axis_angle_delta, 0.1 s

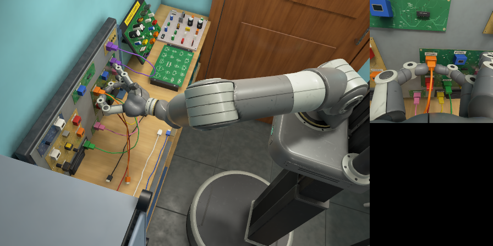R 738 54 1080, 99 -2 -11, -2 -100 1, 11, tips 0 -18 157, 30 111 168, 0 16 159, -30 111 167. Base. Camera 342 651 1946, 8 -56 -83, -95 -31 11

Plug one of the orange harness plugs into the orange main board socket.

position: 1.0 0.0 0.1; rotation: 0.52 -0.79 -0.34 0.1; gripper: 0.0; thumb: 0.0 2.0 -1.2; index: 0.0 -0.7 0.4; middle: 0.0 -3.3 -2.2; ring: 0.0 -0.8 0.5
base: 0.0 0.0 0.0
